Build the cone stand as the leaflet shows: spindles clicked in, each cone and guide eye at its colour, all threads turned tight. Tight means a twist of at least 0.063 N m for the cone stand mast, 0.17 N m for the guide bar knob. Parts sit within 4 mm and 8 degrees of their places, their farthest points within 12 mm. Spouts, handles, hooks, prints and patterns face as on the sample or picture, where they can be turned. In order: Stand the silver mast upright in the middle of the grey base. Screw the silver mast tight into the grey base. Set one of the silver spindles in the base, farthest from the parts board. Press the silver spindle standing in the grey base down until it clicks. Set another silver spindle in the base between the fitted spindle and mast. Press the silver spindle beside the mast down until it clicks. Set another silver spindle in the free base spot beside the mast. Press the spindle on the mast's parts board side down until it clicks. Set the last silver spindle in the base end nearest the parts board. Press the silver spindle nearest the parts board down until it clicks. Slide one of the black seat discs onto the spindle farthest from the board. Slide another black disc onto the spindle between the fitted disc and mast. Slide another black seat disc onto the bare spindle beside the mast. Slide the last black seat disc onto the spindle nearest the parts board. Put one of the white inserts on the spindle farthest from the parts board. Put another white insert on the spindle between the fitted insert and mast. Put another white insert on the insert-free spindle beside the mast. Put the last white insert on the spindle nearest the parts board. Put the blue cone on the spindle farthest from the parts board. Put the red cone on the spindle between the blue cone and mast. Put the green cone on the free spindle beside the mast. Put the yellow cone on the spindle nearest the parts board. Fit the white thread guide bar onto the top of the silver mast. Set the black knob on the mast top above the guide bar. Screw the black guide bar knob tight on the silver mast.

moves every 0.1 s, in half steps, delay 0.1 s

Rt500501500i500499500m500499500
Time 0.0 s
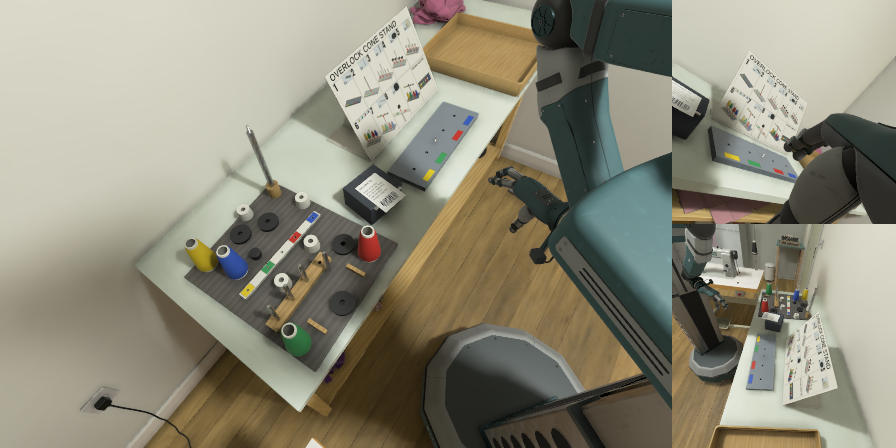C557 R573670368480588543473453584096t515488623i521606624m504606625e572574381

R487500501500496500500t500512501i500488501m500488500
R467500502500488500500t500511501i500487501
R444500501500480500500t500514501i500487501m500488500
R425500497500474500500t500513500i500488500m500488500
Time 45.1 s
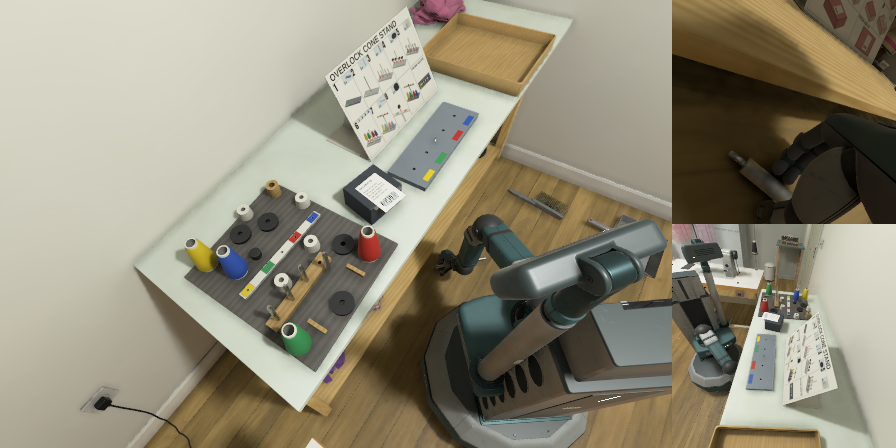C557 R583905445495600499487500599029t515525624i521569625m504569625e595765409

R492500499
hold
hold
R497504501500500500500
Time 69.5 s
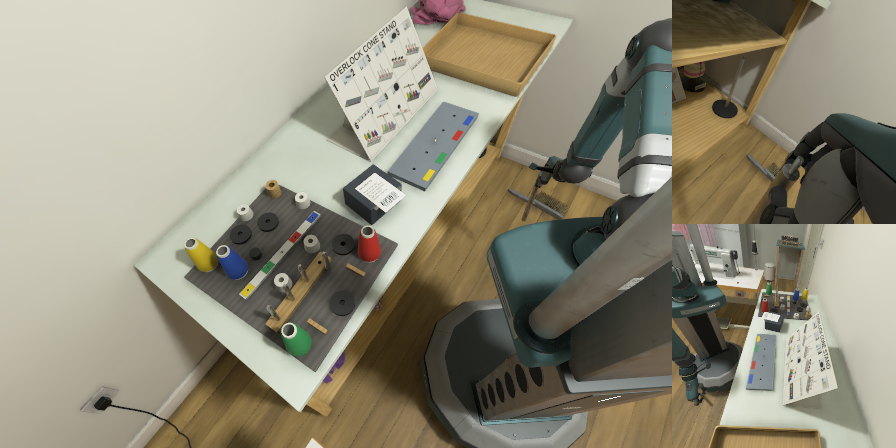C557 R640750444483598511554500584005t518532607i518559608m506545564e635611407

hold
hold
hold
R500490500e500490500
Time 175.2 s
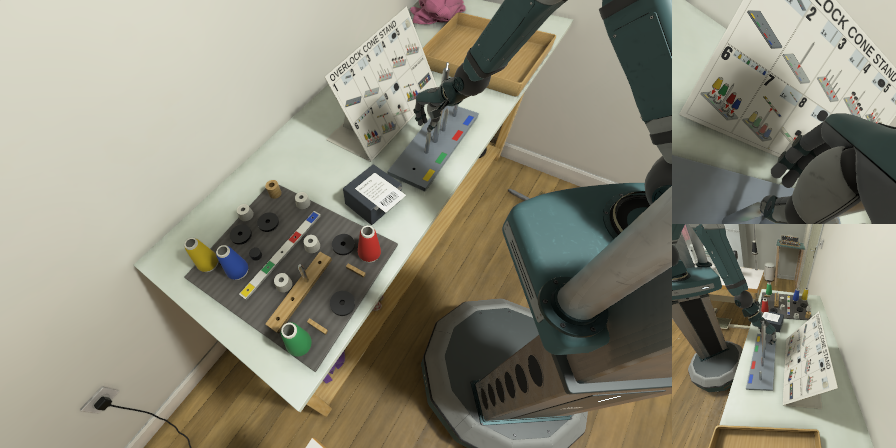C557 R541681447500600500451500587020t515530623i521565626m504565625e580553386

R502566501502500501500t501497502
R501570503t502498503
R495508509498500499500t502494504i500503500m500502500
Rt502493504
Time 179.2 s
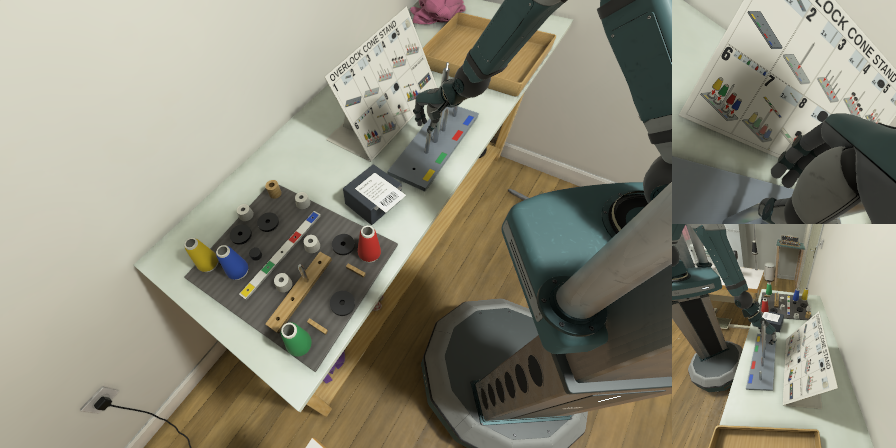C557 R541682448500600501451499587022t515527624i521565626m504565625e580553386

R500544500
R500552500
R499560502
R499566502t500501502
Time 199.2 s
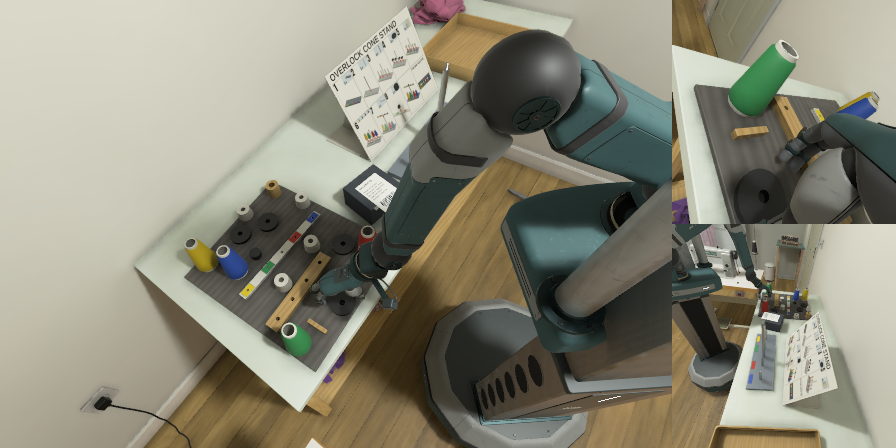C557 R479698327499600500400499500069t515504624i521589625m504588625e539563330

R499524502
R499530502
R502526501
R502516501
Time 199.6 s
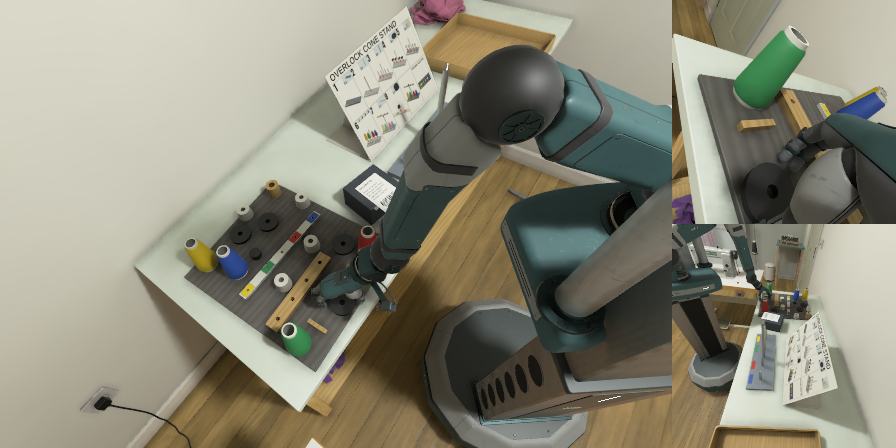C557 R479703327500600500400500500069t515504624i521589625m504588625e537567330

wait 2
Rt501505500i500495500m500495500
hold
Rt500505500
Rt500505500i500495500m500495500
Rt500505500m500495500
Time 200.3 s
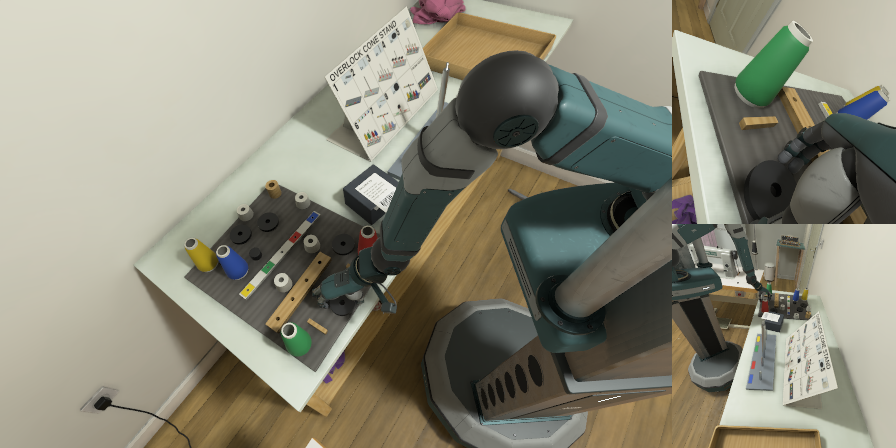C557 R479704327499600500400499500063t515507624i521586625m504585625e536568330

Rt500505500i500495500m500495500
Rt500505500i500495500m500495500
Rt500505500i500495500m500495500
Rt500505500i500495500m500495500
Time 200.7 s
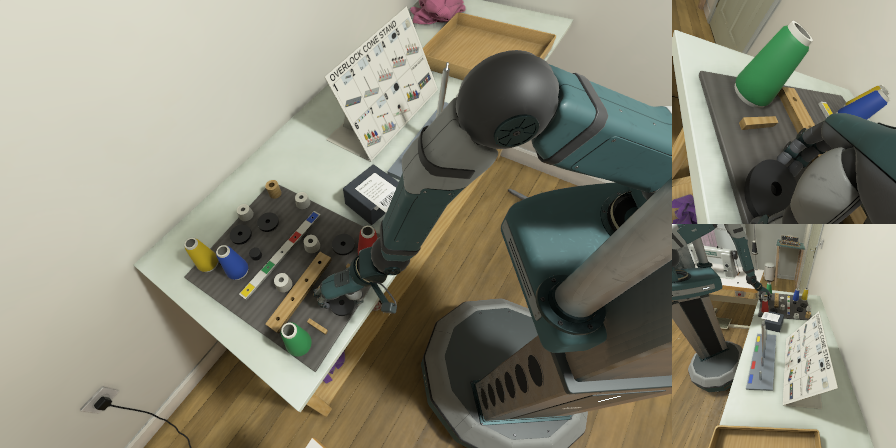C557 R479704327499600500400499500055t515510624i521582625m504579625e536568330

Rt501500500i500495500m500501500
Ri500495500
Rt500503500i500499500m500499500
R503504499
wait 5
R502484501
R502462501
R504434506498502499500i500498500
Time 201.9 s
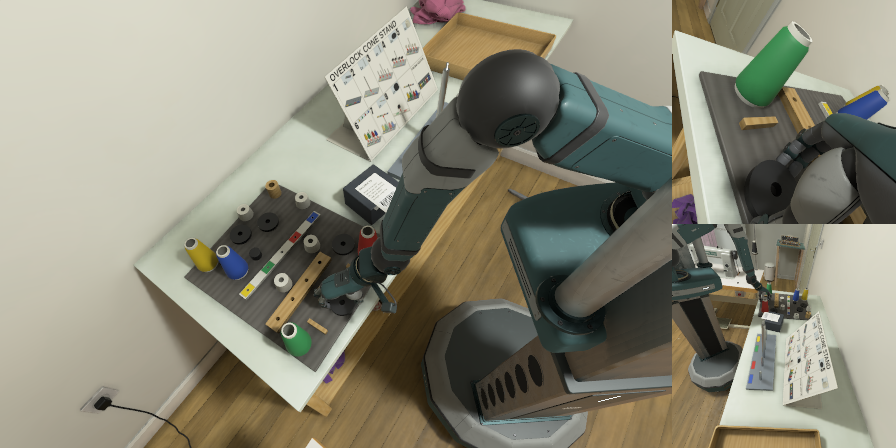C557 R479703327500600500400500500055t515510624i521582626m504579625e537567330

R510416514498504499500
R518408527500506500500
R526410543501508498500
R531416557501512498500
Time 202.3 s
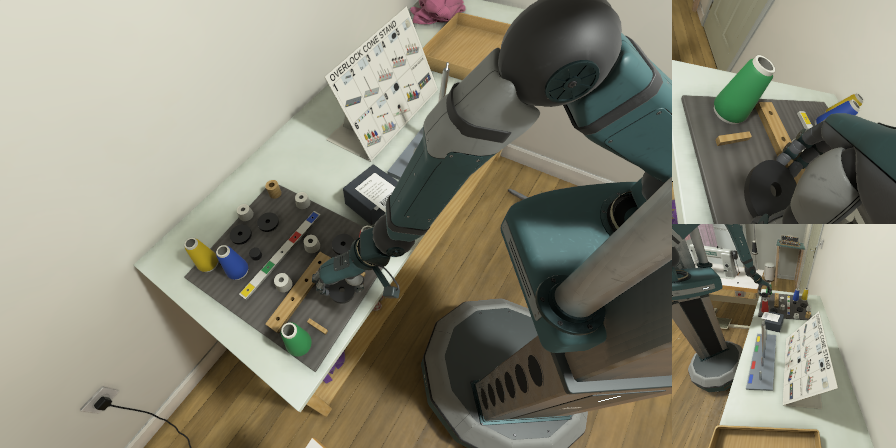C557 R481686330500600500400500503055t515510624i521581626m504579625e547553332

R537424565500516500500
R542432574500518500500
R547440579501520498500
R547446584501520498500
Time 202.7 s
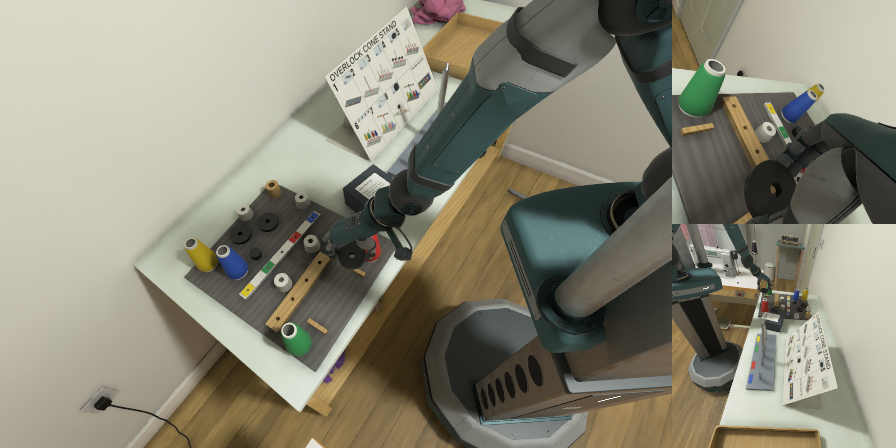C557 R489669343500600500401500514054t515510624i521581626m504579625e561540337

R549450586500522500500
R552456590500524500500
R553460592501524498500
R552462594501524498500
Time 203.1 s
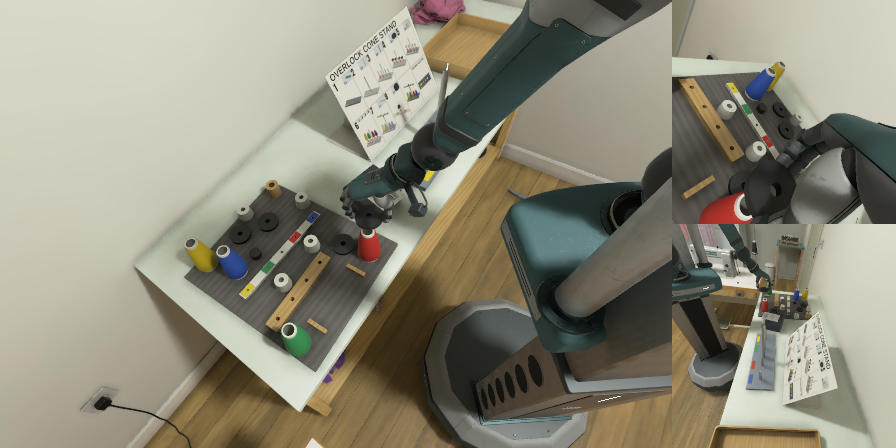C557 R499658361499600500405500530054t515510624i521581626m504579625e575533341

R552464594502526501500
R554466595502526501500
R554466595501526498500
R554464597501526498500
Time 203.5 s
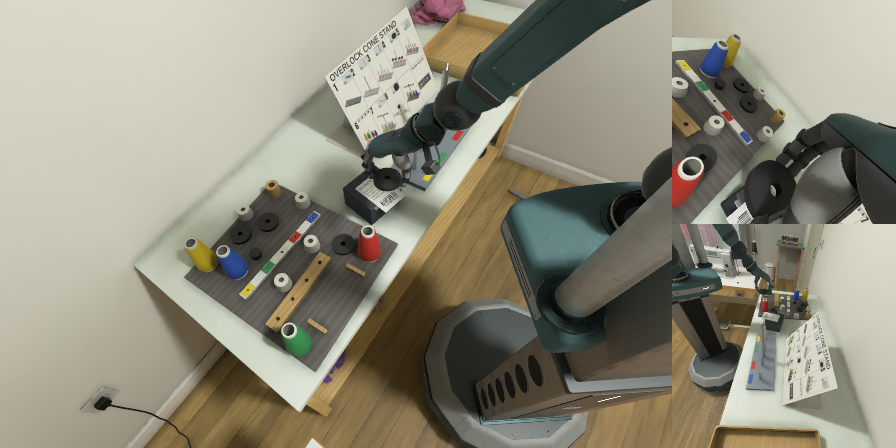C557 R510650379499600500412499548054t515510624i521581626m504579625e586529343

R555464597503526499500
R556464595503526499500
R556466595501526498500
R555466597501526498500
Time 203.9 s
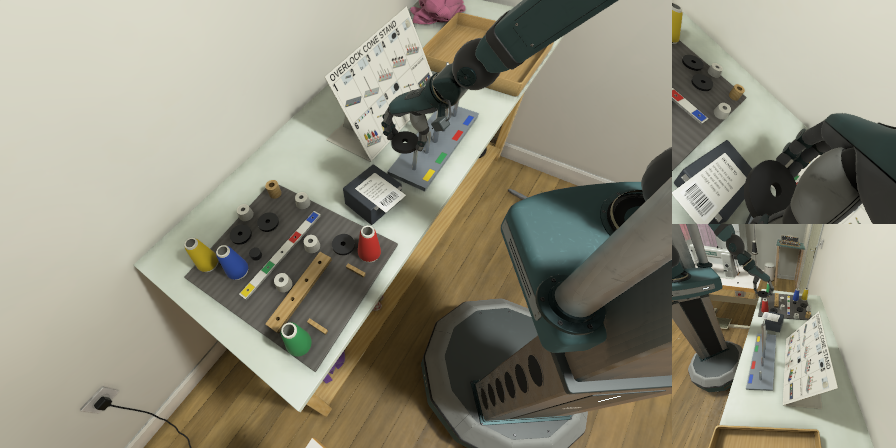C557 R521643398500600500423500564054t515510624i521581626m504579625e594527344

R555468597502524501500
R557468598502524501500
R558470596501524498500
R558472596501522498500
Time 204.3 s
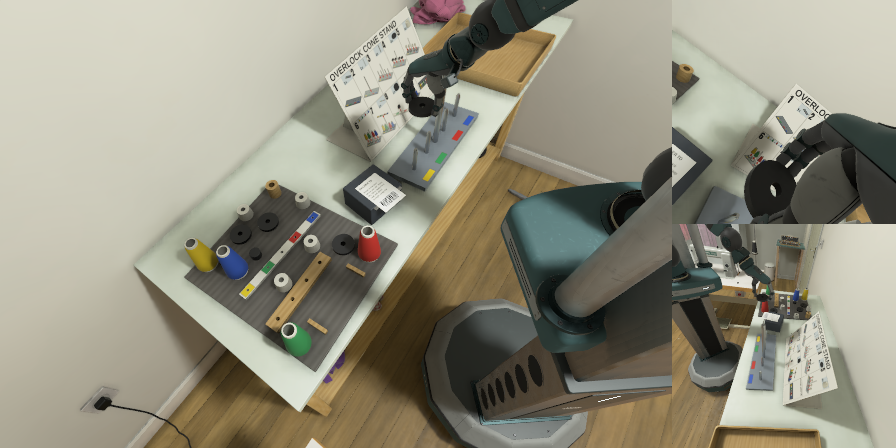C557 R532635418500600500436500577054t515510624i521581626m504579625e597527346

R560474597503522499500
R560478597502522501500
R559482599502522501500
R559488599500520500500
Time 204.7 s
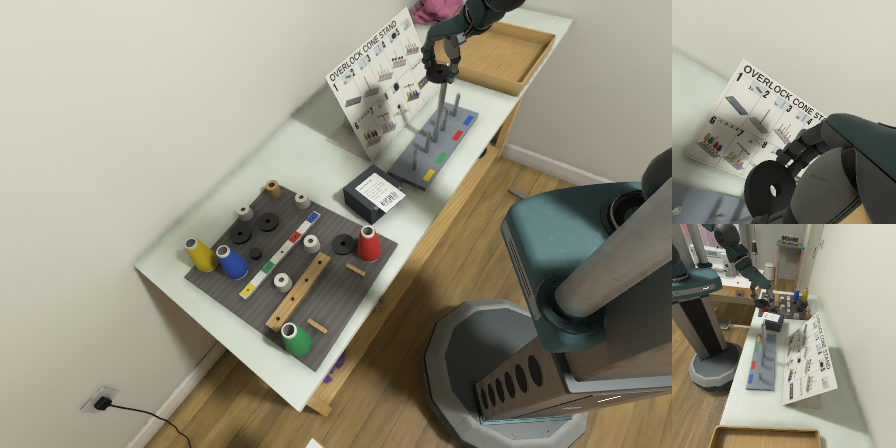C557 R544630438500600500450500587054t515510624i521581626m504579625e598528351

R559494599501518498500
R560502597503518499500
R561512595502518501500
R557526592502516501500
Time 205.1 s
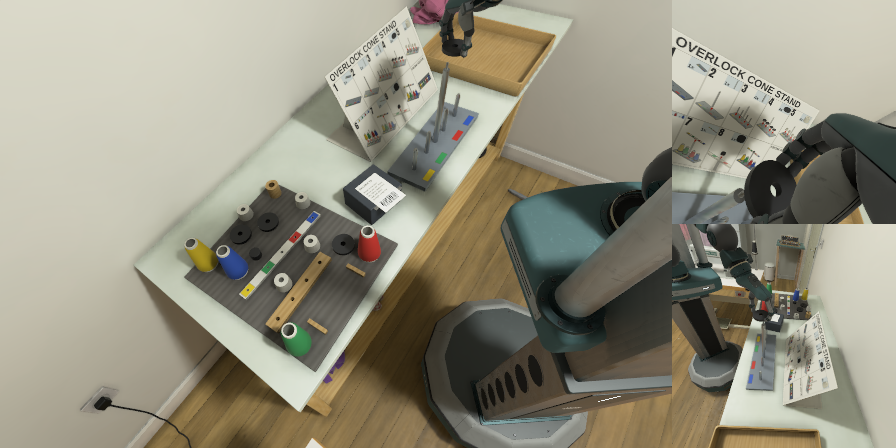C557 R556628458500600500463500593054t515510624i521581626m504579625e598531362

R553542586502514501500
R545560572502510501500
R536576557503508499500
R525590538500506500500
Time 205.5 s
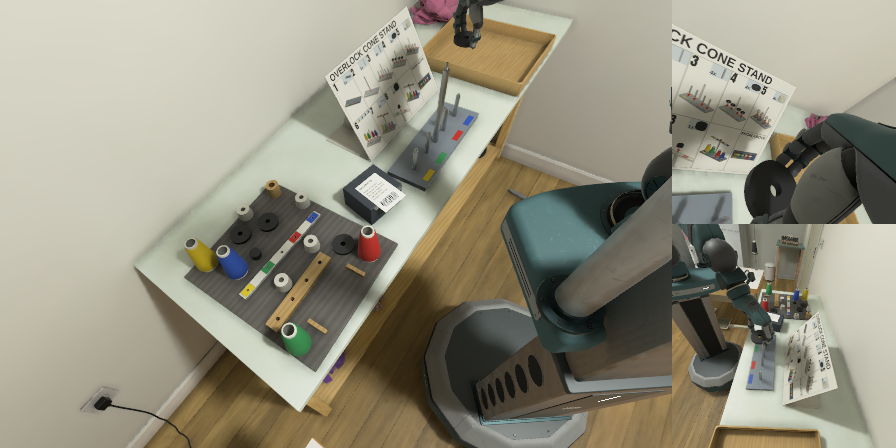C557 R566637476500600500473500596054t515510624i521581626m504579625e598539376

R517600525
R509606511
R503606503502500501500
R502596501
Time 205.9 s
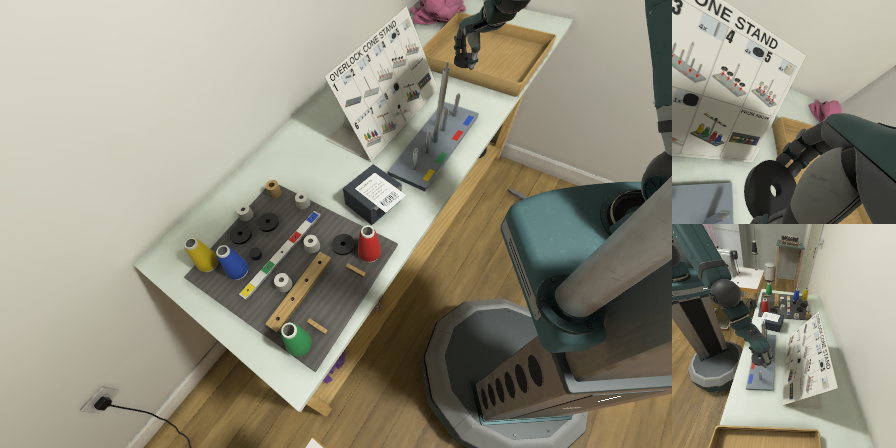C557 R570658482500600500476500597054t515510624i521581626m504579625e597549388

R500582500
R500562500
R501544498
R501522498
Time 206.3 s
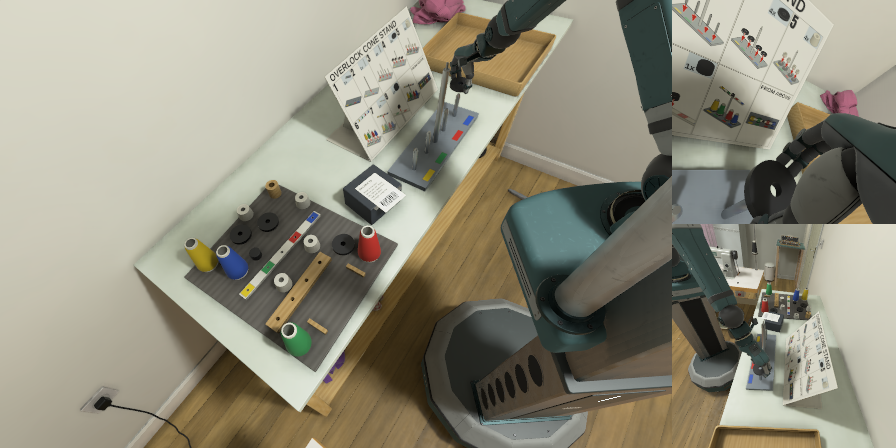C557 R570676482500600500476500597054t515510624i521581626m504579625e595559396

hold
R500500500
hold
hold
R500506500
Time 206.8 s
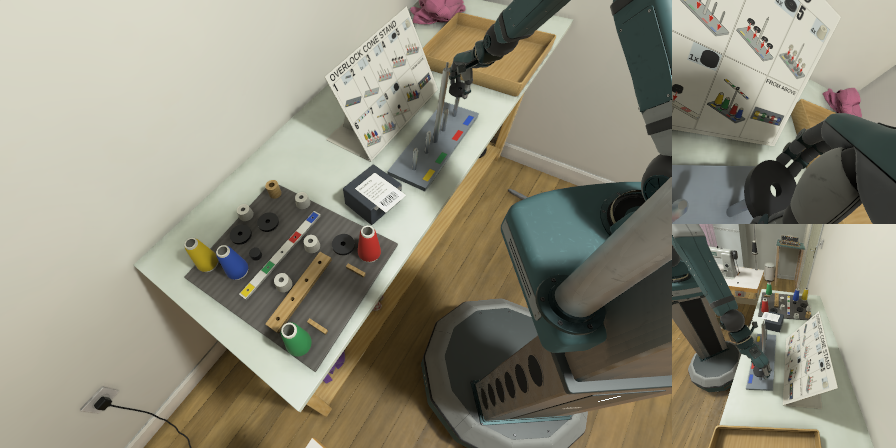C557 R570679482500600500476500597054t515510624i521581626m504579625e594560398

R499512497
R499518497
R501522498
R500532500
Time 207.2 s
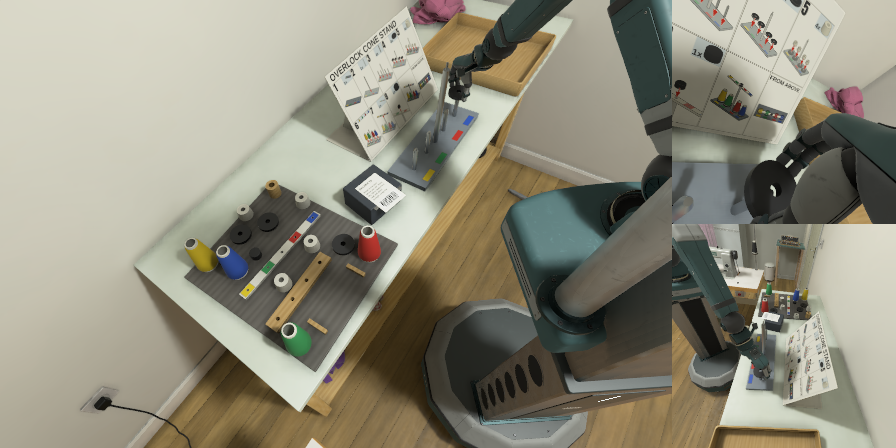C557 R570682482500600500476500597054t515510624i521581626m504579625e594562399

R500540500
R500548500
R500550500
R500552500
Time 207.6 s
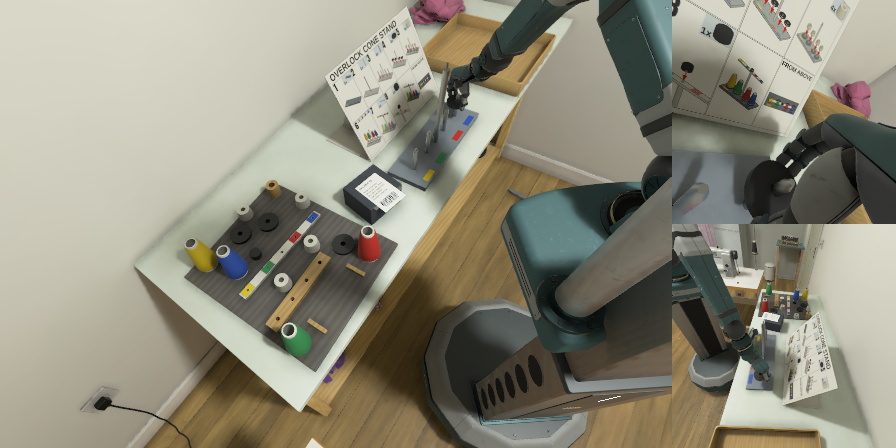C557 R570691482500600500476500597054t515510624i521581626m504579625e593567402

R500548500
R500540500t501503500
R501530498i500499500
R500516500t500501500m500499500
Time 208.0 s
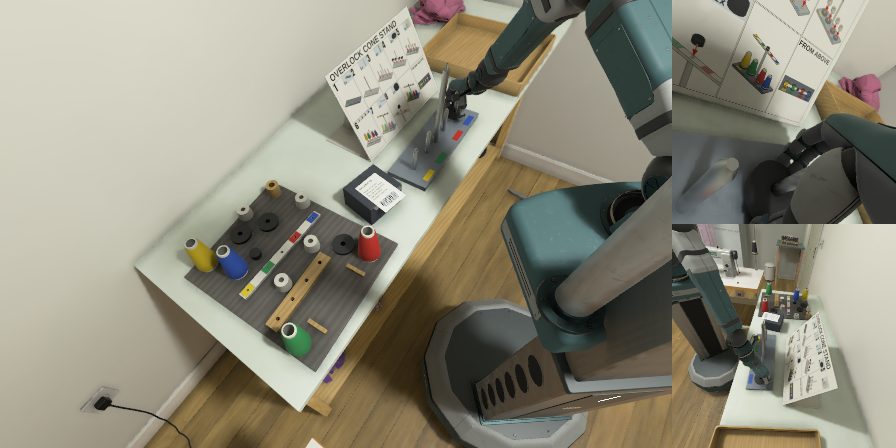C557 R570701482500600500476500597054t515510624i521581626m504579625e592575406

Rt500499500i500501500m500501500
Rt500497500i500504500m500504500
Rt500495500i500506500m500506500
Rt500491500i500509500m500512500
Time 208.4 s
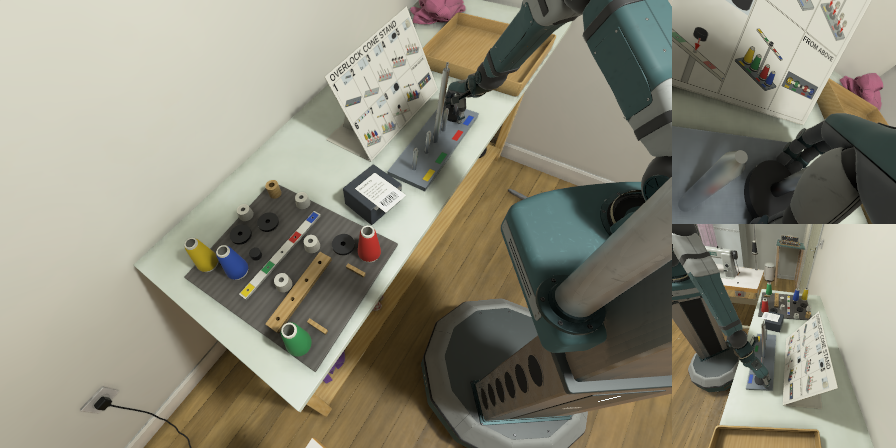C557 R570702482500600500476500597058t515509624i521584626m504581625e592576406

Rt500494500
hold
hold
hold
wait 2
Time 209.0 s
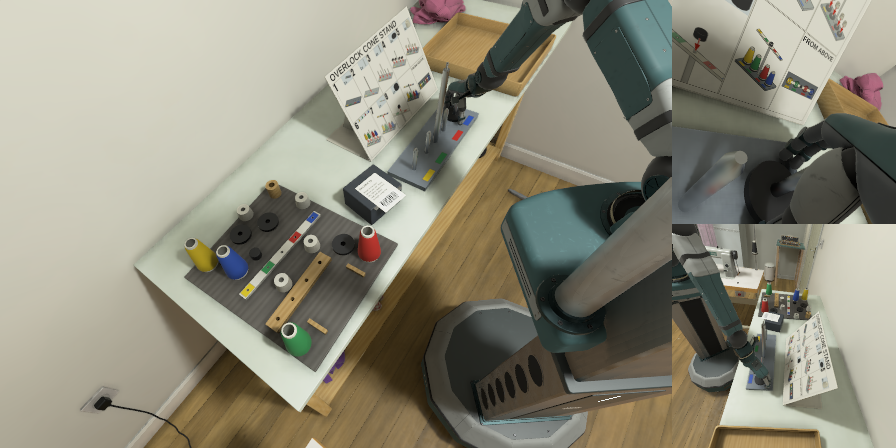C557 R570702482500600500476500597075t515502624i521591626m504592625e592576406

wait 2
R502480501
R502456501
R501432498
R499416497500498500500
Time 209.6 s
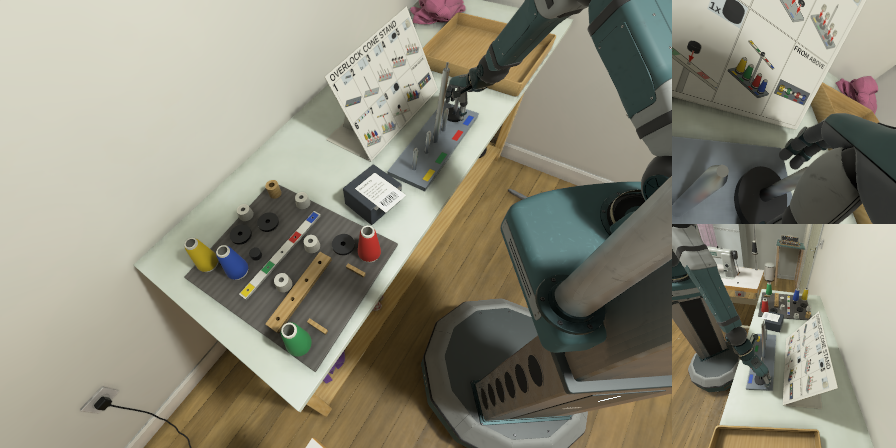C557 R570696482500600501476499597075t515502624i521591626m504592625e593573405

R498404499t500503500i500499500m501499500
R494398500i500497500m501497500
R477402499500496500500i500499500m500499500
R457408496500492500500i500498500m500498500
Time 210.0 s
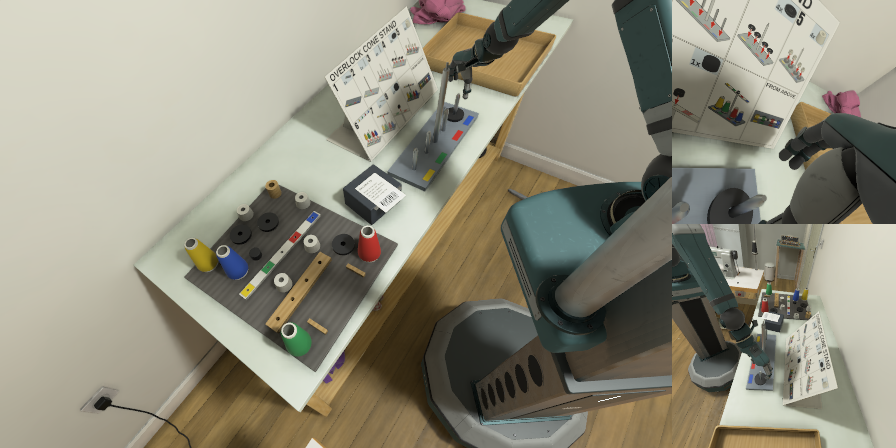C557 R569675481500600501475499597071t515504624i521590626m504590625e594559397

R437418493498488499500t500503500
R423428490498486499500t500501500i500501500m500500499
R414440485500486500500i500500499m500499500
R407450481500484500500t500499500i500500499
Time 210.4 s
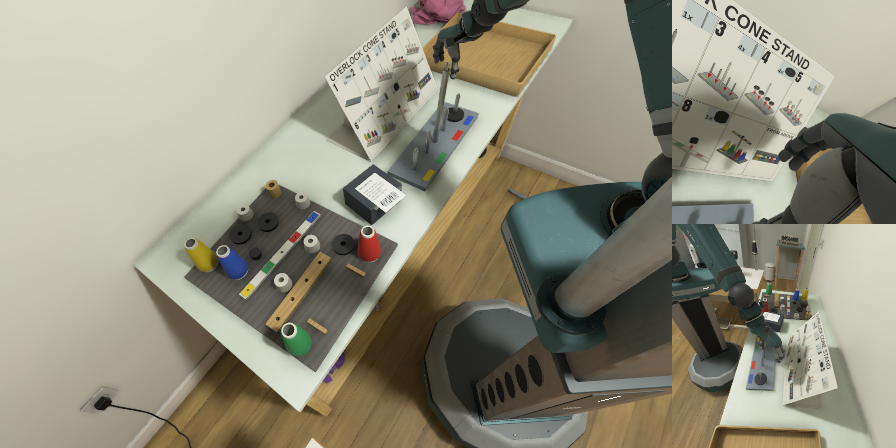C557 R555657480501600501466500594068t515506624i521589626m504589625e591551389

R402458477500482500500i500499500
R400464472500482500500
R400470466499482502500
R400474459499484502500
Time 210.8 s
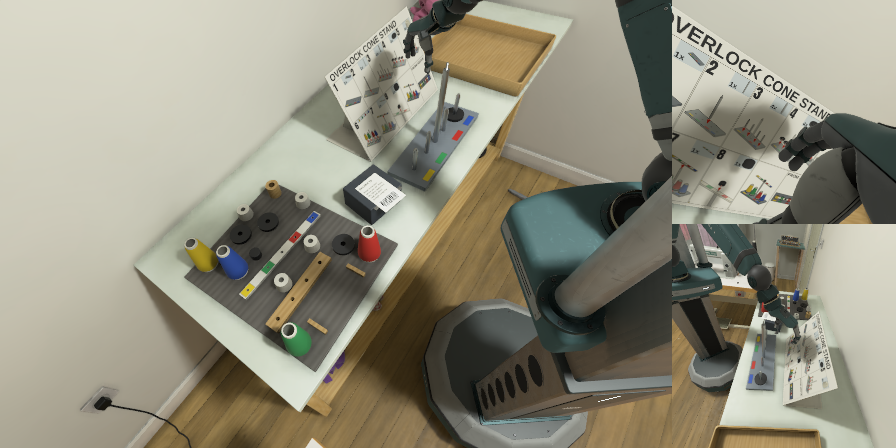C557 R534649475501600501454499589068t515505624i521589625m504589625e585549384

R402478454500482500500
R403480450500482500500
R405486444500482500500
R408490441500482500500
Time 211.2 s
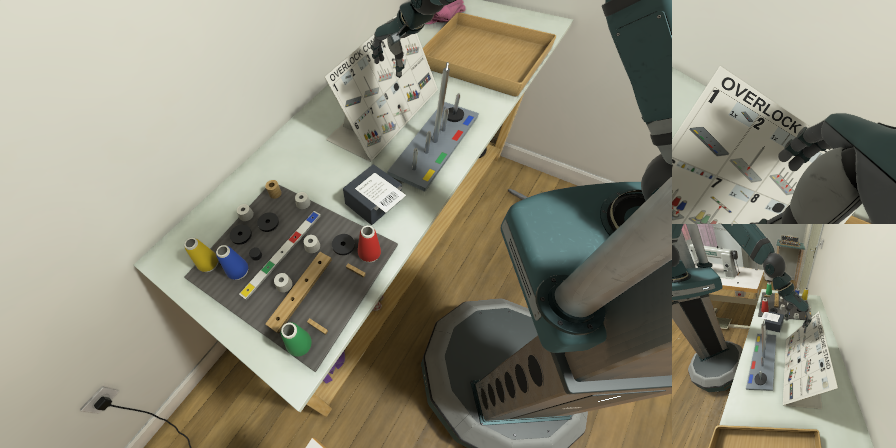C557 R513644465500600501442500582068t515505624i521588625m504589625e578549380

R410498435498482499500
R413504432499482502500
R417514427499482502500
R422526425500484500500
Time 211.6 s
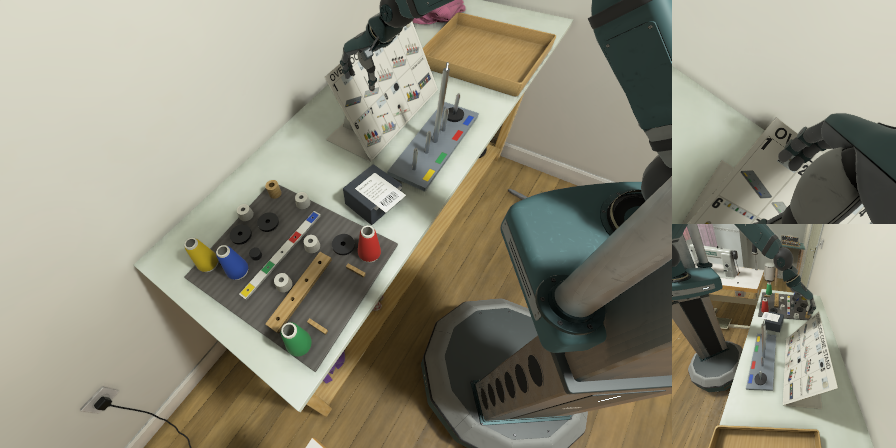C557 R495644451500600501432500573068t515505624i521588625m504589625e570550375

R430540427500484500500
R437554430500486500500
R449570438500488500500
R459582448500490500500
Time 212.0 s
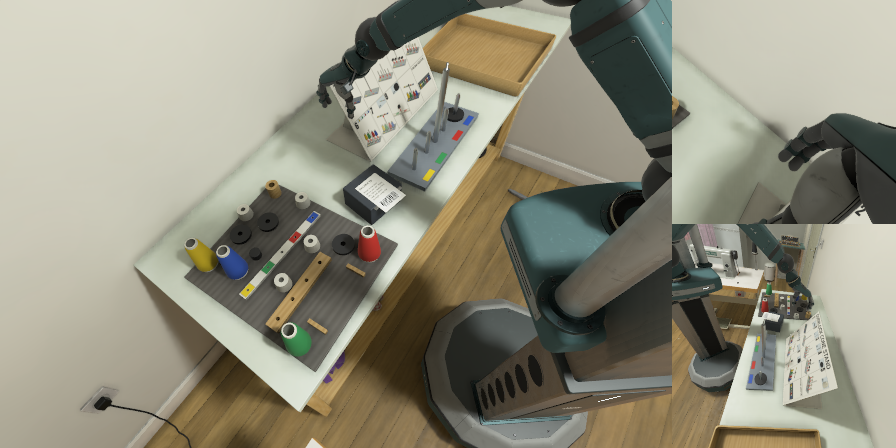C557 R480654436500600500423500564068t515505624i521588625m504589625e563553372

R469590460500492500500
R480590472
R489584483499498502500
R496570492
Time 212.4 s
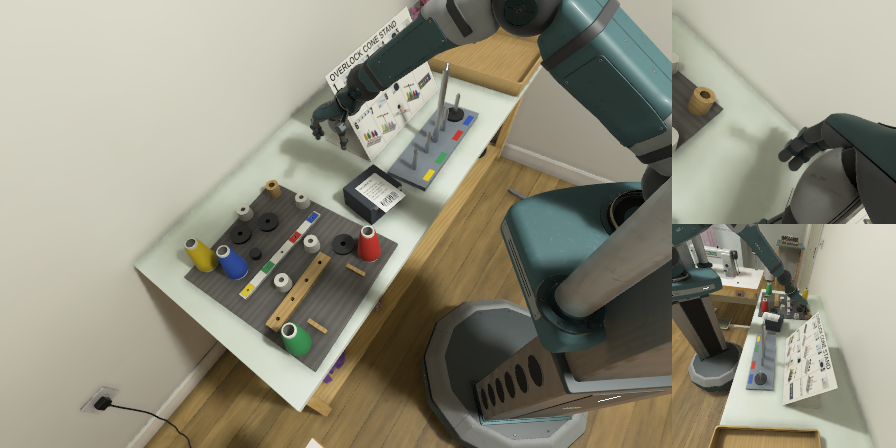C557 R475673428501600500420501560068t515505624i521588625m504589625e554562373

R499540496
R501514498
R500500500
hold
